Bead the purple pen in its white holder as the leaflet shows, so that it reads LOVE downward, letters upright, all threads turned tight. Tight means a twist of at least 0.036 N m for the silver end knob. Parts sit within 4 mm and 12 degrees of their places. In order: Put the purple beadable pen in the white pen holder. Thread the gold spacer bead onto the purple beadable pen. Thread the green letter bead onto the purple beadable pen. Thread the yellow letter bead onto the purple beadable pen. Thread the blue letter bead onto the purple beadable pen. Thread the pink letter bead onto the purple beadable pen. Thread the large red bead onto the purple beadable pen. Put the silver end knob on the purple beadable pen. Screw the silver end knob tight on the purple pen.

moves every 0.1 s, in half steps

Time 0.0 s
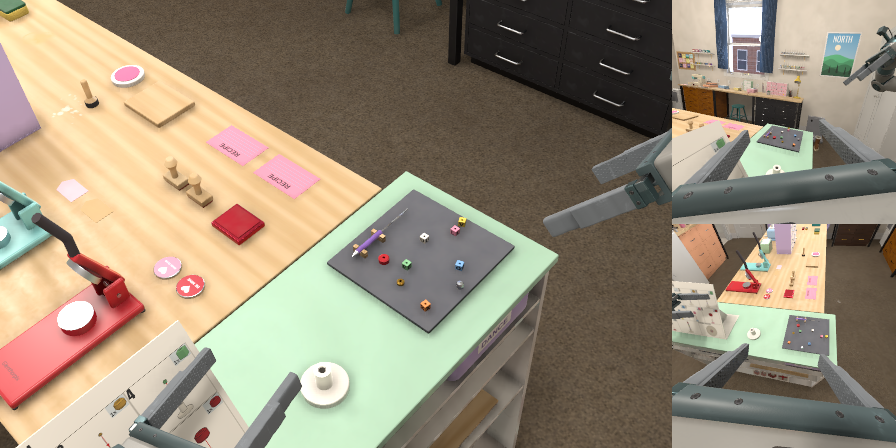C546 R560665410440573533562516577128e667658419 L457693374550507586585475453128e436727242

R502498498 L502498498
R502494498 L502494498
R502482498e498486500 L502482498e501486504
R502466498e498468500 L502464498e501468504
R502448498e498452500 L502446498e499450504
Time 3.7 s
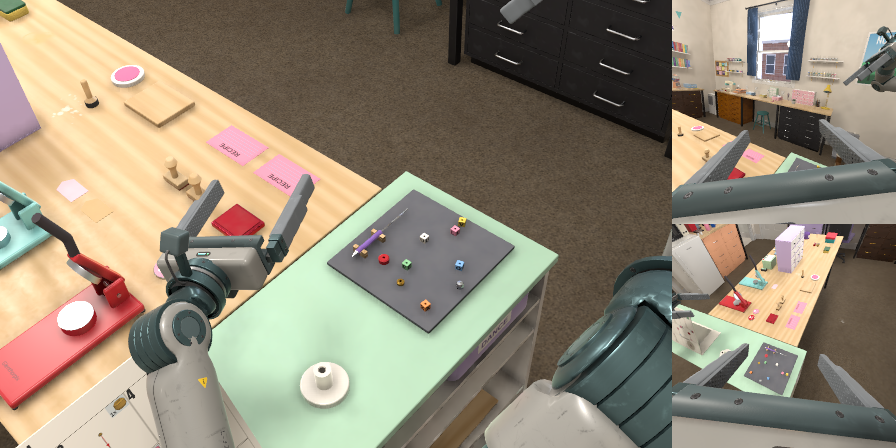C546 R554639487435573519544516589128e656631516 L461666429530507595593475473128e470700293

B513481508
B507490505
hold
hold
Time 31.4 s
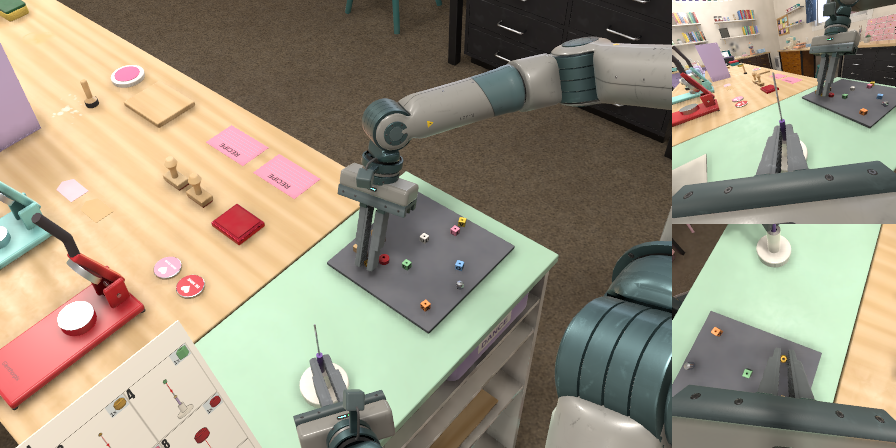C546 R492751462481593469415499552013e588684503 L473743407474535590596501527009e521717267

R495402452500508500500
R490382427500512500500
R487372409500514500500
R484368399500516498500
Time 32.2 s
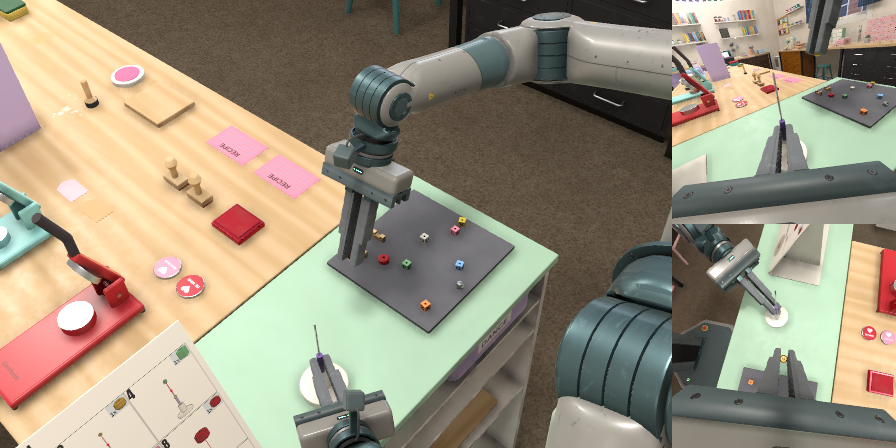C546 R486714432476593473424500565013e573669500 L473743407474534590596501527009e521717267

R473462377500512500500
R475490392500508500500
R478504412498506500500
R481508440
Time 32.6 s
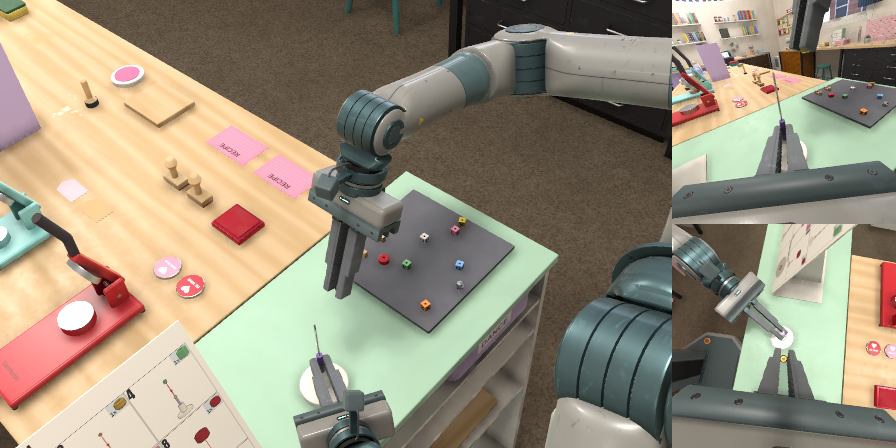C546 R482712415475593474428500569013e561668490 L473743407474534590596501527009e521717267

R487510462
R491506481
R497502490500500502500
hold
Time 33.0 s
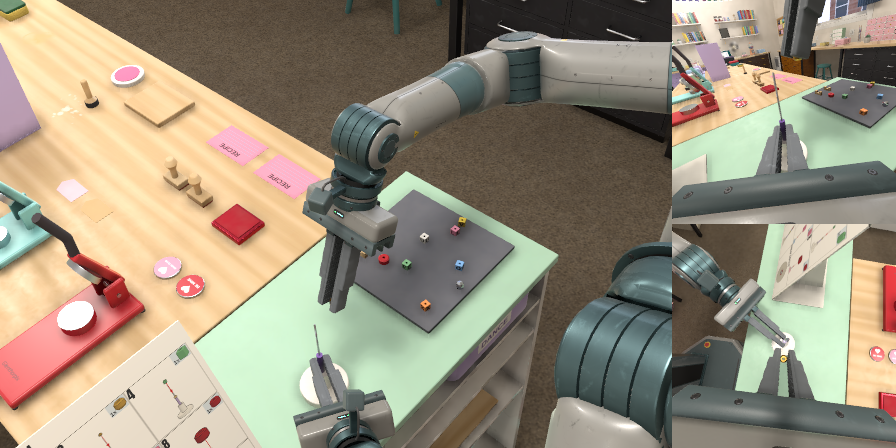C546 R480713412475593474428500569013e558669486 L473743407474534590596501527009e521717267

hold
hold
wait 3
R492500489
R481500478
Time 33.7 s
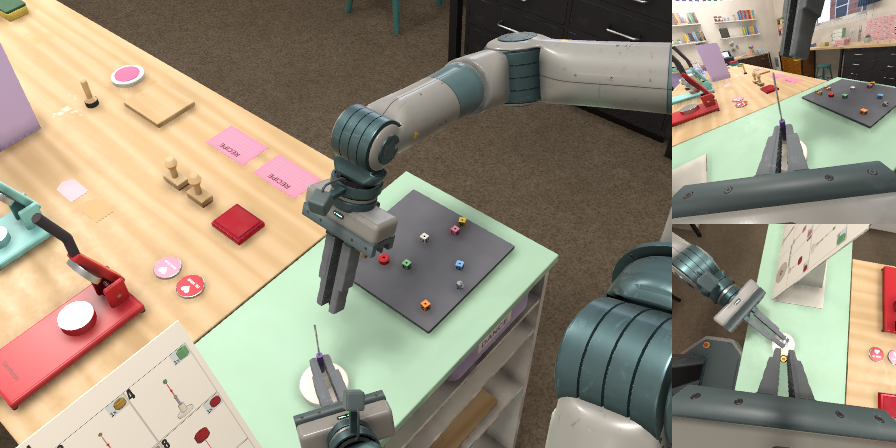C546 R479713411475593474428500569013e557669486 L473743407474534590596501527009e521717267

R469500466
R464498463
R471498468
R481498476
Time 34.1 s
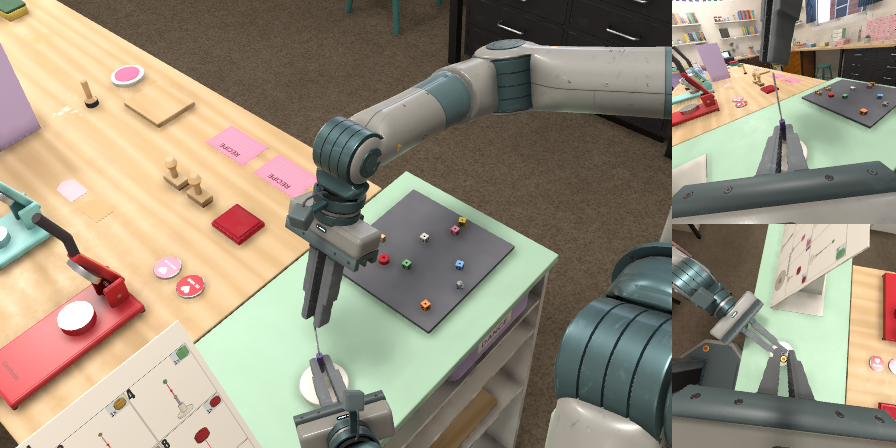C546 R474713406475593474428500569013e552668480 L473743407474534590596501527009e521717267

R490498489
hold
hold
R502498500
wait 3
R502500500
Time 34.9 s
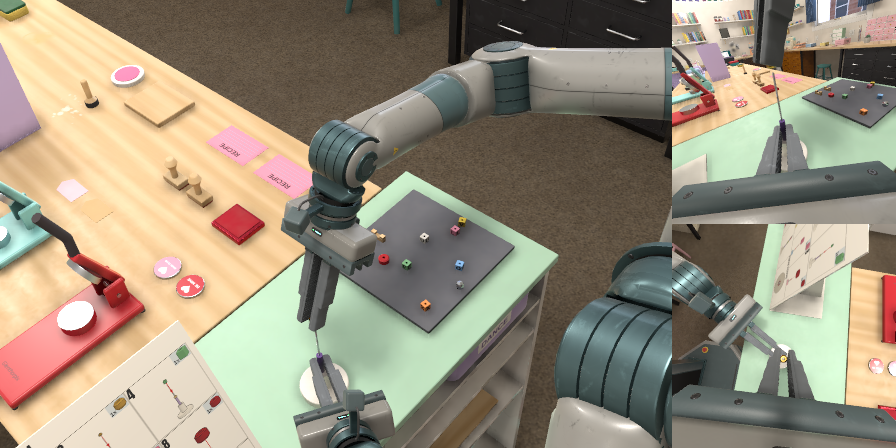C546 R473713405475593474428500569013e551667479 L473743407474534590596501527009e521717267

R502502500
R502506500
R502506500
R502508500
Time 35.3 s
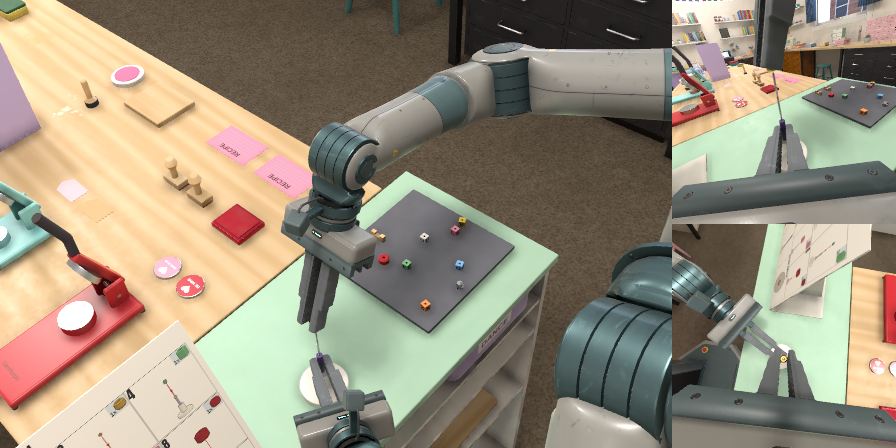C546 R472715405475593474428500569013e551668478 L473743407474534590596501527009e521717267

R502506500
R502506500
R502506500
R502506500
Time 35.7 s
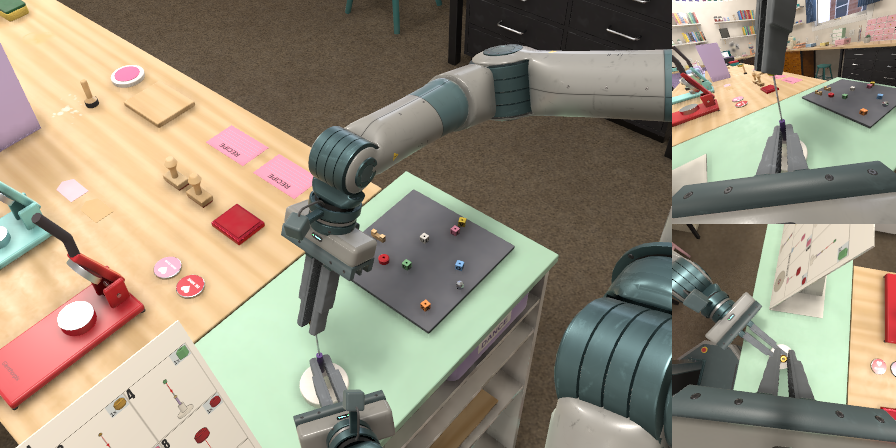C546 R472716404475593474428500569013e551669478 L473743407474534590596501527009e521717267

hold
R504502501
hold
hold
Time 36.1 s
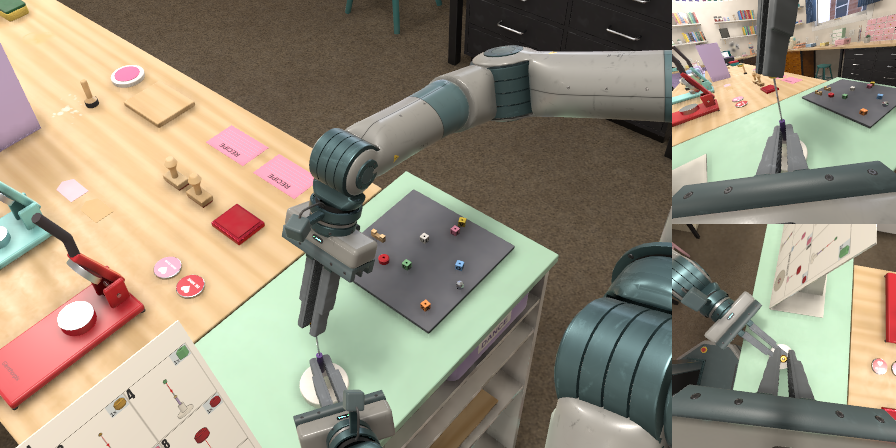C546 R473717405475593474428500569013e552669478 L473743407474534590596501527009e521717267

R502498500
hold
R502500500
R502516500
R502536500
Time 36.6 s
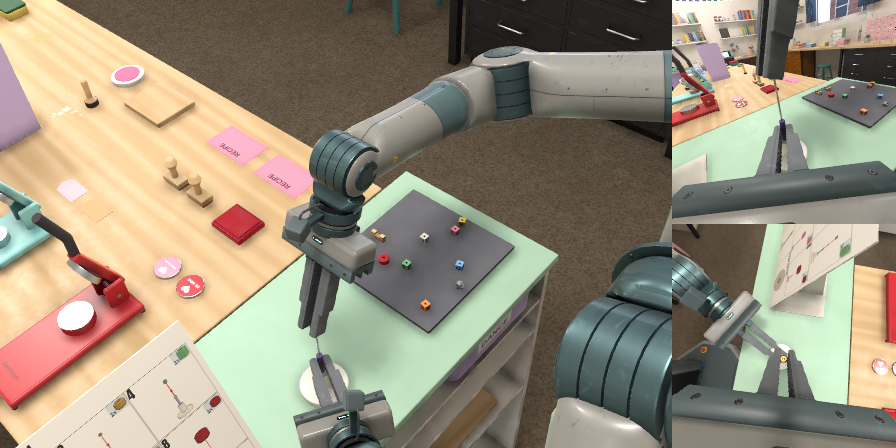C546 R472718404475593474428500569013e552670478 L473743407474534590596501527009e521717267

R502556500
R502570500
R502572500
R502564502
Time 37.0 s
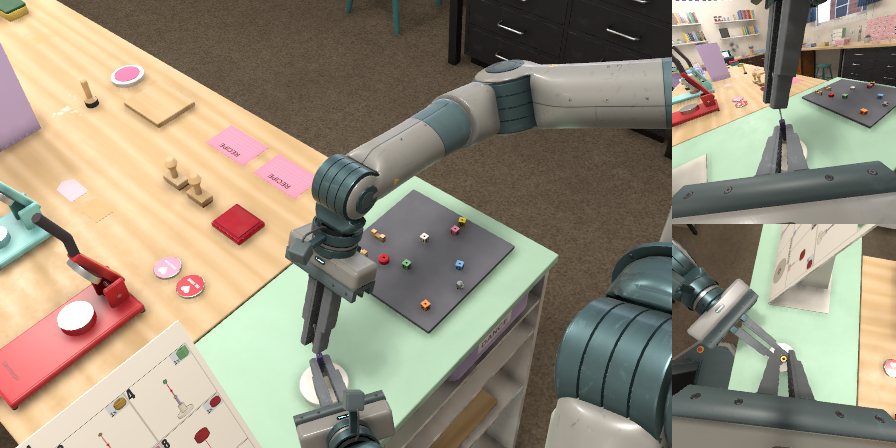C546 R472729404475593474428500569013e553675477 L473743407474534590596501527009e521717267

R502548500
R502534500
R504518499
hold
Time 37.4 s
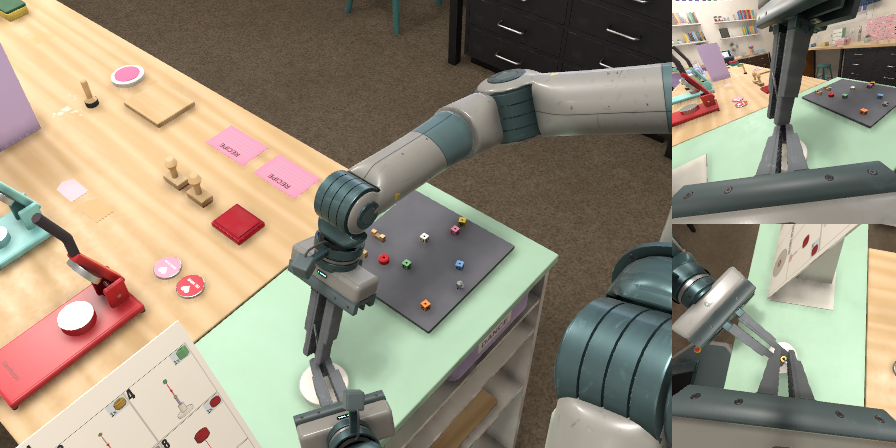C546 R472735404475593474428500569013e555679476 L473743407474534590596501527009e521717267

hold
hold
R502500500500500500514
hold
hold
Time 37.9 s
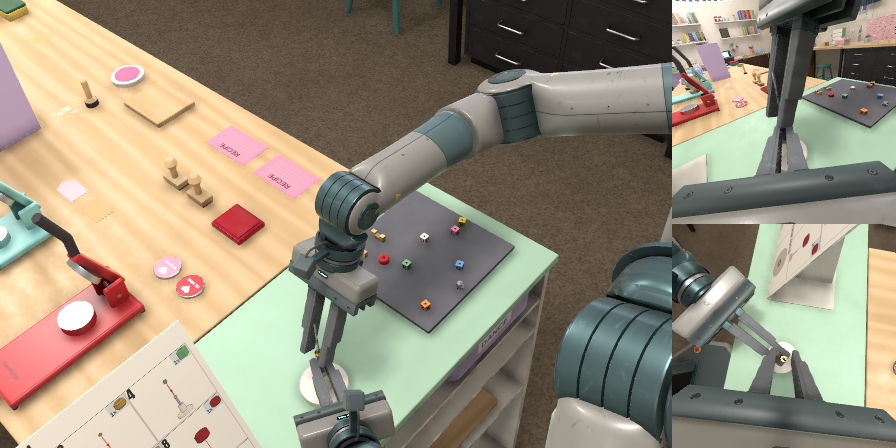C546 R472735404475593474428500569027e555679476 L473743407474534590596501527009e521717267

hold
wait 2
R516492514
R531488532
R553484559
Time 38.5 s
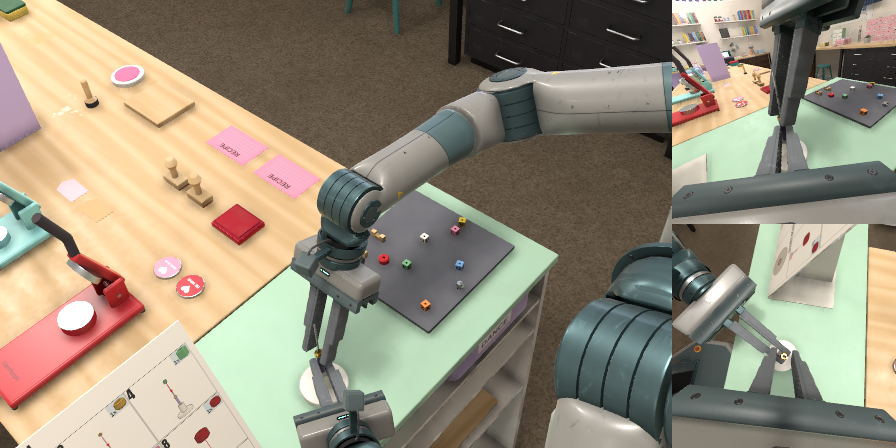C546 R474734406475593474428500569027e556679478 L473743407474534590596501527009e521717267

R571486585
R582494610500500498500
R587506627502500498500
R590514637
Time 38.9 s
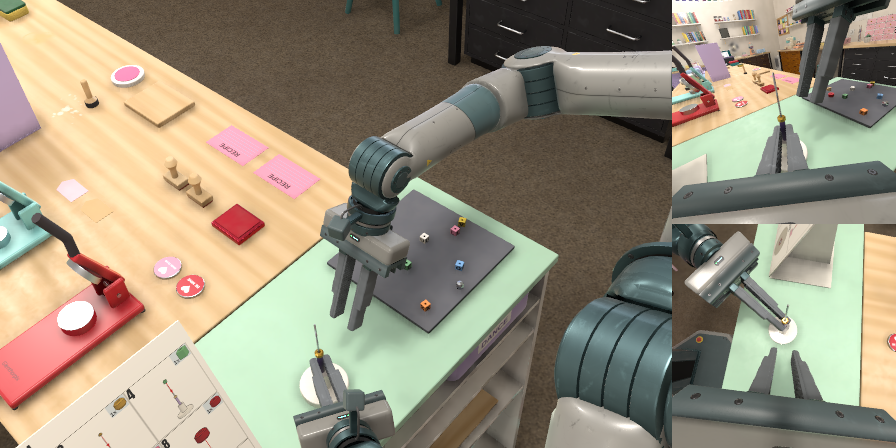C546 R486733422474593474428500569027e569679492 L473743407474535590596501527009e521717267

R590520641502498498500
R588522641502498498500
R586526637501498496500
R578530626
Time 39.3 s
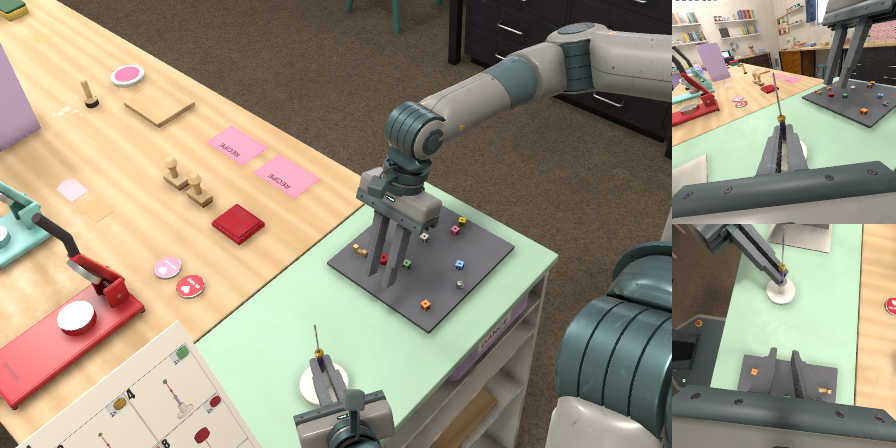C546 R500737444475594475427499569027e588678506 L473743407474535590596501527009e521717267

R568534614502498498500
R556536595
R545532576
R532526554
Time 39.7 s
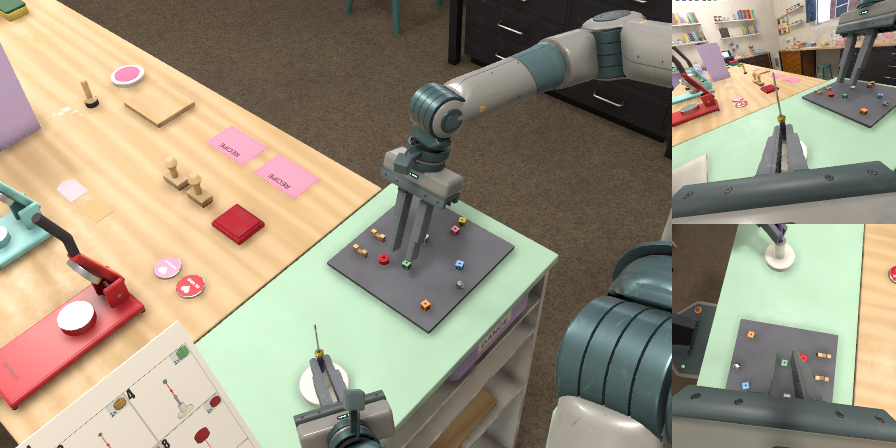C546 R510742461476594475427500568027e603679512 L473743407474535590596501527009e521717267

R521518535
R513510518
hold
hold
